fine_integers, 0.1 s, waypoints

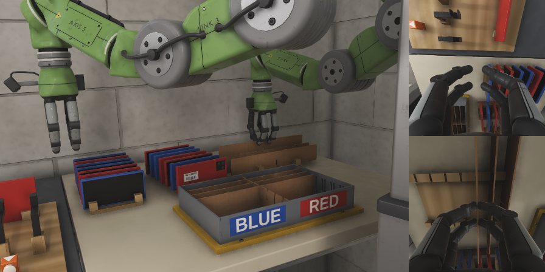R 494 -259 81, 0 0 -100, -98 20 0, 0, tips 19 -5 146, 18 7 146, -18 7 145, -18 -5 146. L 470 332 175, 0 0 -100, 98 -21 0, 16, tips 18 16 147, 18 -16 146, -18 -16 146, -18 16 146. Base. Camera -255 531 317, 78 -59 -20, -61 -79 -4
49400,-25910,8115,-19863,24300,21,0,1851,-529,14567,1842,738,14562,-1842,728,14527,-1842,-545,14551,47026,33168,17500,-24446,-19718,40,1580,1845,1622,14656,1842,-1557,14624,-1842,-1561,14625,-1842,1559,14624,0,0,0

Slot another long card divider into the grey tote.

47023,-24080,13115,-19788,24446,-79,89,1851,1521,13344,1842,-2250,12664,-1842,-2143,12729,-1842,2313,12672,47003,33220,17455,-24319,-19870,33,1635,1845,1547,14590,1842,-1544,14656,-1842,-1545,14657,-1842,1543,14656,-24,4,1
